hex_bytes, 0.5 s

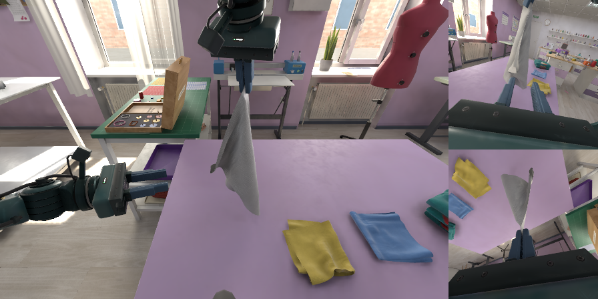R 45 116 394, 14 92 35, -93 0 37, 2. L -141 298 299, 94 8 33, 33 1 -94, 34. Base. Head 0 35. Camera 1339, 0 58 81, 100 0 0

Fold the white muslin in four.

7E280980A78C7FF6DCFFF82D7EC7F47E480881BB12800800800800800
